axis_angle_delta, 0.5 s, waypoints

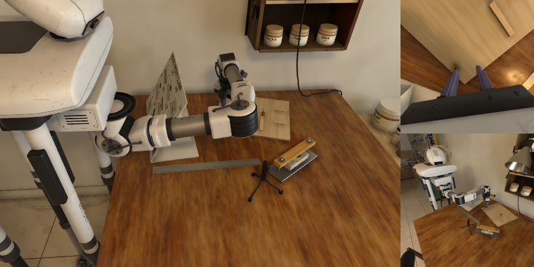R 624 360 896, 10 8 -99, 71 -71 2, 40. Base. Camera 444 -659 1616, 4 76 -65, 100 -5 0

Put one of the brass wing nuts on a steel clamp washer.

position: -3.4 2.2 -3.6; rotation: -0.49 0.64 0.59 8.8
base: 0.0 0.0 0.0
